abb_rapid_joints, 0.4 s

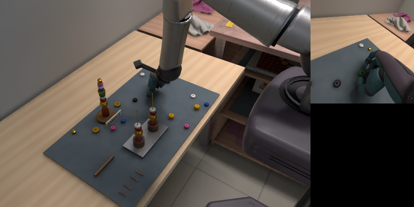R joints -4 74 -12 94 29 -25 37, 604 -89 785, 28 19 -94, 55 -83 -1, 19, tips 17 23 106, 17 71 108, 6 44 74, -10 40 66, -21 39 59. Torso joints 801. Base. Camera 60 566 1512, 45 -58 -68, -79 -61 -1
MoveAbsJ [-3.9,74.0,-11.7,94.1,28.7,-24.7,37.3], vmax, fine, tool0;
g_MoveTo 18.6;
Set_thumb [17.1,23.5,106.4];
Set_index [17.0,70.6,107.6];
Set_middle [6.3,43.6,74.3];
Set_ring [-9.9,40.3,66.1];
Set_little [-21.1,39.2,59.4];
Set_torso [800.5];
Set_base [0.0,0.0,0.0];

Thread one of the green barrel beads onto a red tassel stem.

MoveAbsJ [-3.3,76.7,-11.3,91.9,28.5,-25.4,37.5], vmax, fine, tool0;
g_MoveTo 11.4;
Set_thumb [17.1,28.6,106.4];
Set_index [17.0,65.6,107.6];
Set_middle [6.3,43.6,74.4];
Set_ring [-9.9,40.4,66.1];
Set_little [-20.9,39.1,59.7];
Set_base [0.0,0.2,0.0];
